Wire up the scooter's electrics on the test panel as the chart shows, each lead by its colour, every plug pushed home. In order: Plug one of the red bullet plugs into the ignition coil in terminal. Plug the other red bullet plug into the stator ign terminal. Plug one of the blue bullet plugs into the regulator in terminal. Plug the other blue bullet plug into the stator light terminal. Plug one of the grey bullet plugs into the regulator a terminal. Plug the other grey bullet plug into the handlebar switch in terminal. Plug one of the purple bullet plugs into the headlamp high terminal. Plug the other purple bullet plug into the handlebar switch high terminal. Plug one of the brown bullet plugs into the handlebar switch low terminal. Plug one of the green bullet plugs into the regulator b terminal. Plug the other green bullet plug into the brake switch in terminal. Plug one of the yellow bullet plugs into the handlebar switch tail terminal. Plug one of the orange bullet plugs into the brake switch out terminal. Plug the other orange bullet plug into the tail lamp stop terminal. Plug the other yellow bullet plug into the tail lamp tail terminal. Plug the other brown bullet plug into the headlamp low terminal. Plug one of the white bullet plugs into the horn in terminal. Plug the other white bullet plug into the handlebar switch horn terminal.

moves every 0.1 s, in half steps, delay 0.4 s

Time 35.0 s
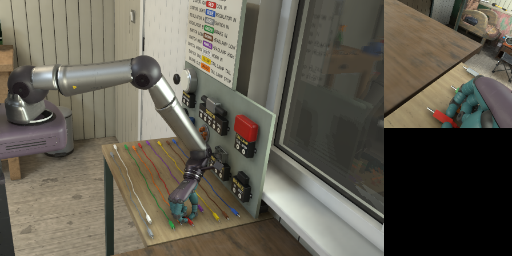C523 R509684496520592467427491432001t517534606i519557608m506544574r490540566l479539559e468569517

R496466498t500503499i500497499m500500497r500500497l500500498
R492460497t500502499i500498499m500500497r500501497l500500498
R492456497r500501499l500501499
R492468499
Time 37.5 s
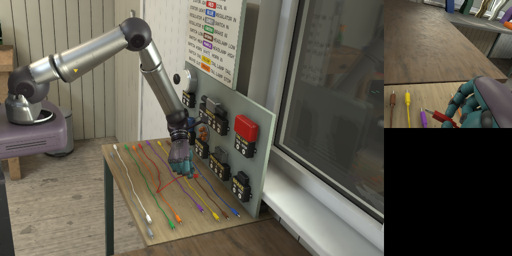C523 R508660531537591479484484403000t518535606i519556608m507545563r490543556l478542551e458544538

R455510629498474500500
R460512631498474500500
R462516631498474500500
R466518630498474500500
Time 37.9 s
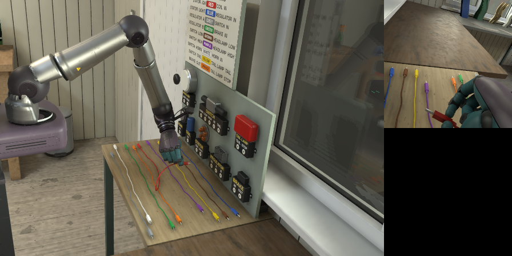C523 R501661550538591483497483402000t518535606i519556608m507545563r490543556l478542551e455545546

R466520630498474500500
R468520630498474500500
R470520630498474500500
R476520629498474500500
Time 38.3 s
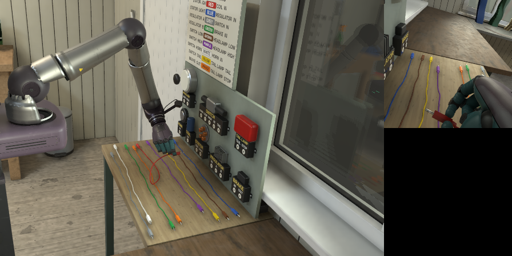C523 R494663572540591487512481403000t518535606i519556608m507545563r490543556l478542551e452549559

R485522620498476500500
R512524595498478500500
R537524566498482500500i501494497
R551520541500486500500t501507497i501493496
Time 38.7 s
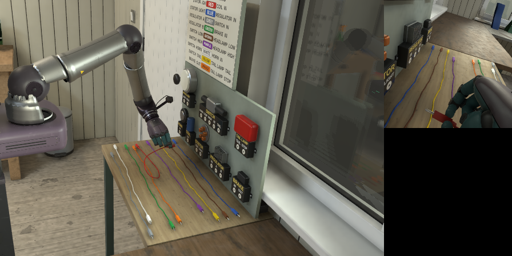C523 R488666594541591492526479406000t518535606i519556608m507545563r490543556l478542551e447557571

R547514523t501508497
R529506511t501509496i501492495
Rt501506498i501495497m500500499
R504498500t501505498
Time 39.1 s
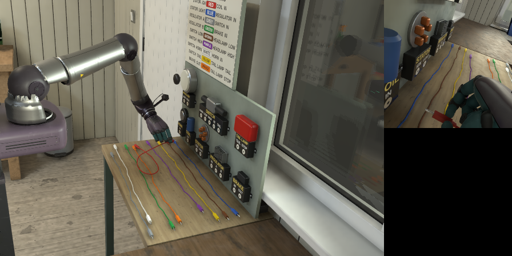C523 R488670612542591495538478410000t518535606i519556608m507545563r490543556l478542551e443566579

hold
hold
hold
hold
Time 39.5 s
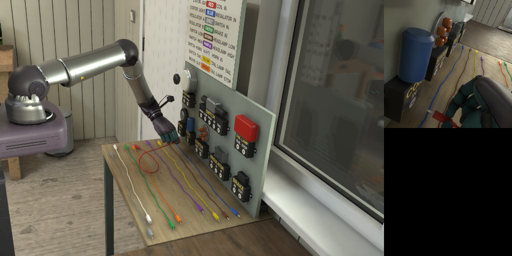C523 R495672615542591497541478412000t518535606i519556608m507545563r490543556l478542551e444570580

hold
R500498496
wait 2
R508498499
R514498503498498500500
R521500504
R519500504
R517500504
R514498503
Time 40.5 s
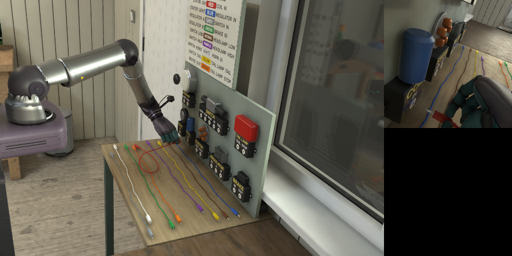C523 R495672615542591497541478412000t518535606i519556608m507545562r490543556l478542551e444570580

R512496503
R508496501
R506496501
R504494502
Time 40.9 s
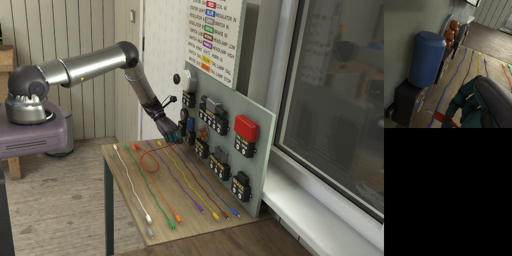C523 R498673616542591497542477412000t518535606i519556608m507545562r490543556l478542551e444572580

hold
R502492500
Rt501506497i501494497
Rt501507496i501493496
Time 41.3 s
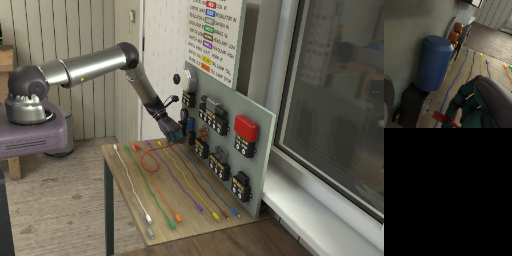C523 R500672617542591497542477412000t518535606i519556608m507545562r490543556l478542551e444573580

R500496498t502509495i502492495
Rt502510495i502491494
Ri502490494
Rt502511494i502489493
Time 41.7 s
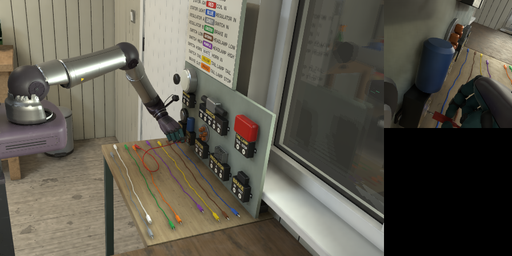C523 R500672617542591497542477412000t517535606i519556608m507545562r490543556l478542551e444572580

Rt502509495i502491494
Rt502511494i502490493
Ri502489493
hold
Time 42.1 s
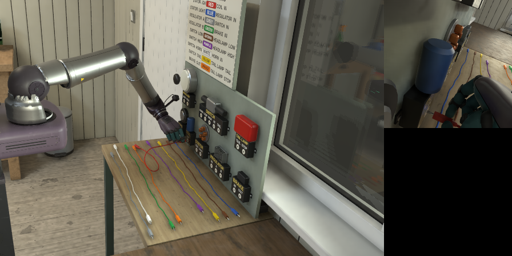C523 R500671617542591497542477412000t517535606i518556608m507545562r490543556l478542551e444572580

hold
hold
hold
hold
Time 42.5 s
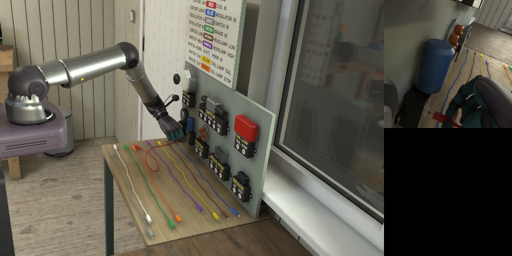C523 R500671617542591497542477412000t517536606i519556609m507545562r490543556l478542551e444572580

hold
hold
Rt502511494i497488491
hold
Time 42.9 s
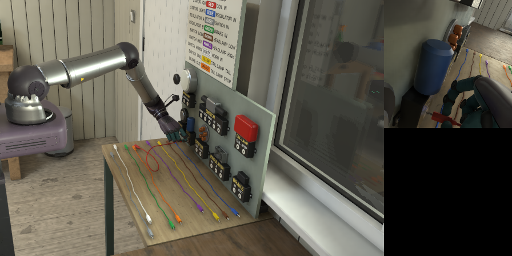C523 R500671617542591496542477412000t518535607i524556609m507545562r490543556l478542551e444572580

Rt503510495i498489493
Rt503506497i501494497
Rt503507496
R498498500t503510495i502491495m500500501
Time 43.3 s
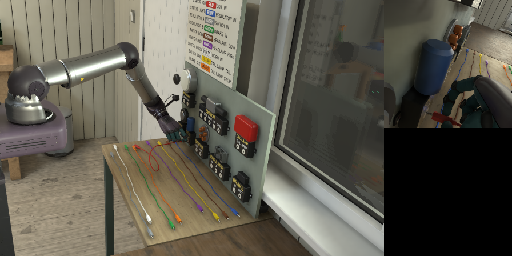C523 R500671617542591497542477412000t517535606i522556609m507545562r490543556l478542551e444572580

R498498504
R503498506t503511494i502490494
R507498505t502512494i502488493
R509498505t502514492i503486491
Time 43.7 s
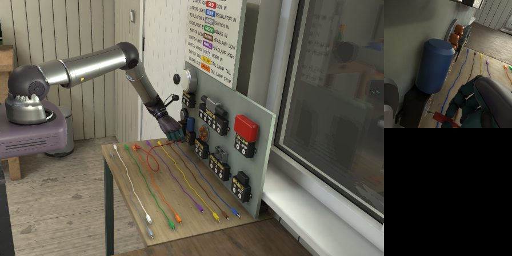C523 R500671617542591497542477412000t518535606i519556608m507545562r490543556l478542551e444572580

R511498505t502516491i503484489
R511496507t502518489i503482486
R513496507t503519488i504480485
R515496508t504520487i505479484m500500499
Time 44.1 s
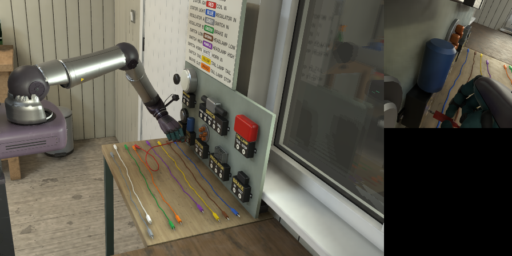C523 R500671618542591497542477412000t519536606i519556609m507545563r490543556l478542551e444573581

R517496508
R519496510
R519494510
Rt503520487
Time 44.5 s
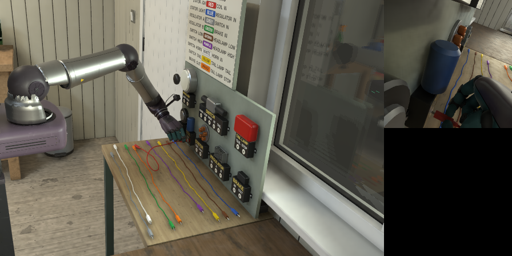C523 R502672619542591496542477412000t518537606i518556609m507545563r490543556l478542551e444575581

hold
hold
hold
hold
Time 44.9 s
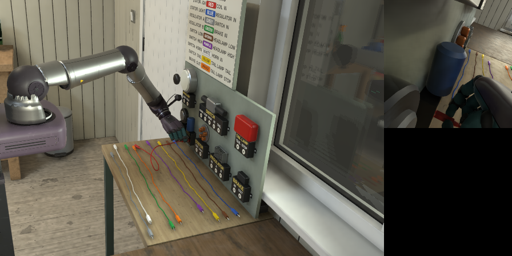C523 R503672619542591496542477412000t517537606i518557609m507545562r490543556l478542551e444576581

hold
hold
hold
hold
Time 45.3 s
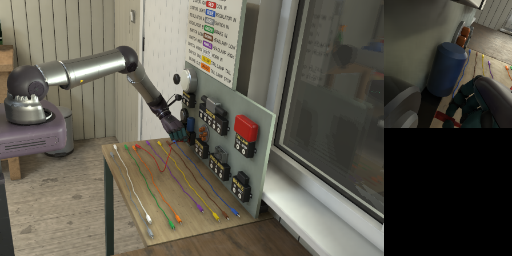C523 R503671619542591496542477412000t517537606i518557609m507545562r490543556l478542551e444576581

hold
R502498500t504518488i505480485
R497498494500500500500t502512493i503485491
R495498494t501504498i501495497
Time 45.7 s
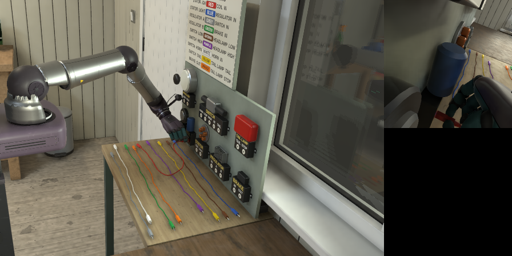C523 R503671619542591496542477412000t516537606i518557609m507545562r490543556l478542551e444576581

R493498495t500499500i500501500
Rt499497500i499503500
Rt499494501i499505500
R498500496t500492501i499507499m500499505r500498503l501498502
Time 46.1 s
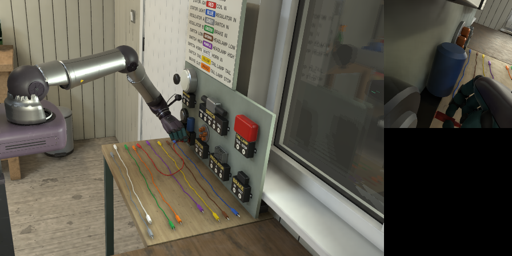C523 R503671619542591496542477412000t516537606i518556609m507545562r490543556l478542551e444575581

Rt501497500m500499506r500497504l500499503
Ri500502499m500500506r500498506l501498506
Ri500499499m500500506l500499503
Rm500500506l501498503
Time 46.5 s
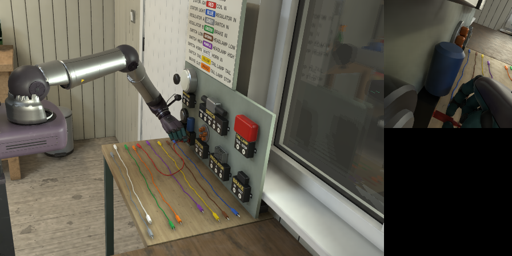C523 R502671619542591496542477412003t516534606i518560609m507545562r490543556l478542551e444575581

R498496496r500500502l501499503
R493490495r500500502
R487484493t500493500i499506500r500500502
R475476489t500491500i499509500r500500502
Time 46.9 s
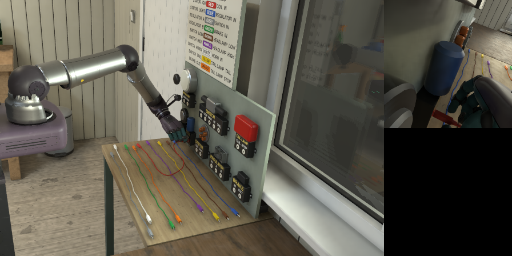C523 R502672619542591496542477412008t517531606i518564608m507544570r490540562l478540556e444575581

R458472486500498500500
R434472485502488502500l500500501
R416478489505476506500
R403490494509464507500
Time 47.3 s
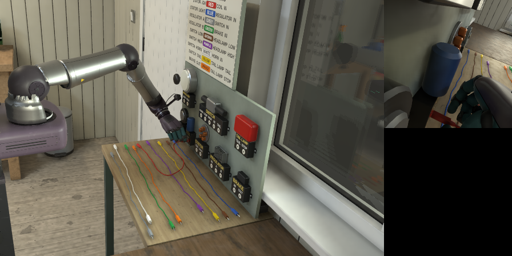C523 R502671618542591496542477412010t517530606i517565608m507544574r490540565l479539559e444573581

R399500499509458509500
R398506501511454509500
R398508503511452509500
R398508503511452509500e472454501
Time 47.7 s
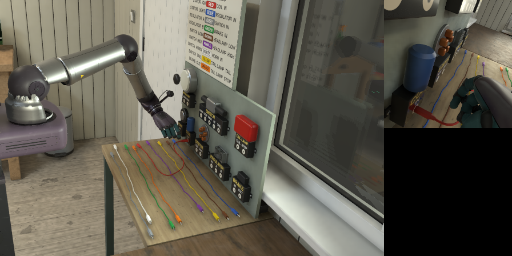C523 R493667617541591499547478414021t517522606i517572608m507544574r490540566l479539560e443564579

R398508505511452509500e472460503
R400510505509454509500
R406516508509456507500
R433528511507468505500
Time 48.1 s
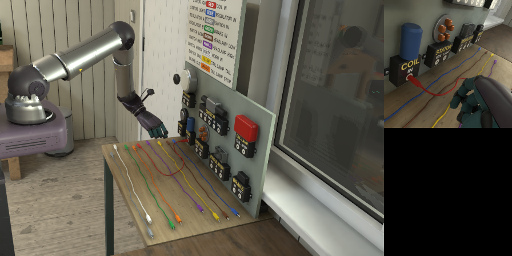C523 R474667618534593516570486430021t517522606i517572608m507544574r490540566l479539560e439551577

R459536516504482504500
R483530512
R495516507
hold
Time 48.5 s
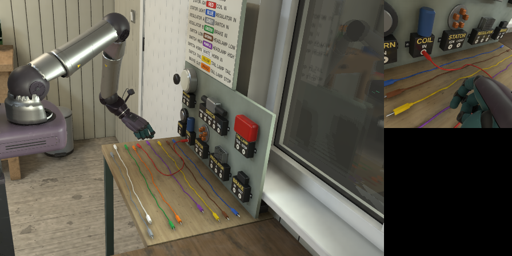C523 R459669619525593527585492448021t517522606i517572608m507544574r490540566l479539560e436548578

hold
hold
R502508504500486500500
R505516508500474500500
